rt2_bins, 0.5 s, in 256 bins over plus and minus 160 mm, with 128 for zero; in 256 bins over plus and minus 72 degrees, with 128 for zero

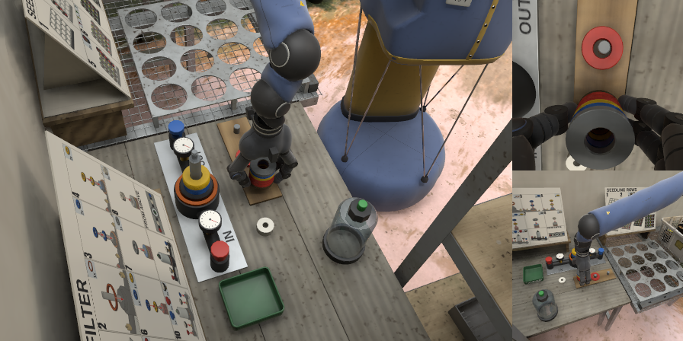R 632 -621 48, -1 0 -100, -30 95 0, 49, tips 0 -36 176, 15 35 178, -15 35 178. Base. Camera 1249 -737 981, -56 9 -82, 7 100 7

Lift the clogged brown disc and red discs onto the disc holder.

0 128 128 114 128 128 128 198 128 128 128 128 128 128 128 128 128 128 128 128
